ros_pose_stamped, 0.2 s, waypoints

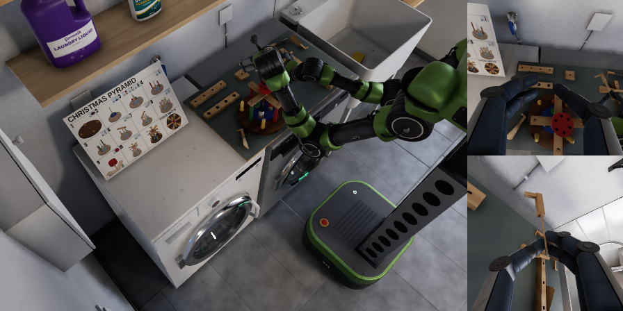R 700 30 999, 88 -39 -27, 2 -53 85, 0, tips 0 -7 144, 12 7 146, -12 8 146. L 659 282 1184, 71 0 -70, 0 -100 0, 21, tips 0 20 145, 12 -18 147, -12 -18 146. Base. Camera -33 1015 2198, 37 -36 -86, -68 -73 1
right_pose: {position: {x: 0.7001, y: 0.0304, z: 0.9993}, orientation: {x: 0.754, y: 0.257, z: 0.443, w: 0.412}}
right_gripper: {position: 0.0000}
right_thumb: {thumb_x: 0.0000, thumb_y: -0.0066, thumb_z: 0.1439}
right_index: {index_x: 0.0115, index_y: 0.0071, index_z: 0.1457}
right_middle: {middle_x: -0.0115, middle_y: 0.0076, middle_z: 0.1460}
left_pose: {position: {x: 0.6586, y: 0.2821, z: 1.1838}, orientation: {x: -0.923, y: 0.000, z: -0.385, w: 0.001}}
left_gripper: {position: 0.0211}
left_thumb: {thumb_x: 0.0000, thumb_y: 0.0200, thumb_z: 0.1454}
left_index: {index_x: 0.0115, index_y: -0.0181, index_z: 0.1466}
left_middle: {middle_x: -0.0115, middle_y: -0.0183, middle_z: 0.1465}
base: {forward: 0.0000, left: 0.0000, turn_left: 0.000}

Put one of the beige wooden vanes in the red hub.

right_pose: {position: {x: 0.6663, y: 0.0563, z: 1.0454}, orientation: {x: 0.625, y: 0.332, z: 0.515, w: 0.485}}
right_thumb: {thumb_x: 0.0000, thumb_y: 0.0061, thumb_z: 0.1373}
right_index: {index_x: 0.0115, index_y: -0.0038, index_z: 0.1408}
right_middle: {middle_x: -0.0115, middle_y: -0.0050, middle_z: 0.1403}
left_pose: {position: {x: 0.6584, y: 0.2821, z: 1.1840}, orientation: {x: -0.923, y: 0.000, z: -0.385, w: 0.001}}
left_thumb: {thumb_x: 0.0000, thumb_y: 0.0201, thumb_z: 0.1454}
left_index: {index_x: 0.0115, index_y: -0.0190, index_z: 0.1465}
left_middle: {middle_x: -0.0115, middle_y: -0.0182, middle_z: 0.1464}
